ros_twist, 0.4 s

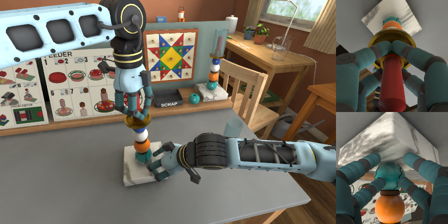R 441 -41 62, 48 53 -70, -74 67 0, 27, tips 18 -21 130, 19 22 130, -19 16 129, -19 -17 129. L 481 -3 243, 0 0 -100, 80 -61 0, 0, tips 19 6 130, 19 -8 129, -19 -8 130, -19 8 130. Base. Head -11 38. Camera 137 -18 504, 77 -16 -61, -20 -98 0

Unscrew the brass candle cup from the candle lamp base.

right_twist: {linear: {x: 0.000, y: 0.001, z: 0.000}, angular: {x: 0.00, y: 0.00, z: 0.00}}
right_gripper: {position: 0.013}
right_thumb: {thumb_x: 0.000, thumb_y: -0.006, thumb_z: 0.003}
right_index: {index_x: 0.000, index_y: 0.007, index_z: 0.004}
right_middle: {middle_x: 0.000, middle_y: 0.014, middle_z: 0.007}
right_ring: {ring_x: 0.000, ring_y: -0.012, ring_z: 0.007}
left_twist: {linear: {x: 0.002, y: 0.001, z: 0.001}, angular: {x: 0.00, y: 0.00, z: 2.20}}
left_gripper: {position: 0.000}
left_thumb: {thumb_x: 0.000, thumb_y: 0.000, thumb_z: 0.000}
left_index: {index_x: 0.000, index_y: -0.002, index_z: 0.002}
left_middle: {middle_x: 0.000, middle_y: 0.000, middle_z: 0.000}
left_ring: {ring_x: 0.000, ring_y: 0.000, ring_z: 0.003}
cmd_vel: {linear: {x: 0.000, y: 0.000}, angular: {z: 0.000}}
head: {pan: 0.00, tilt: 0.00}
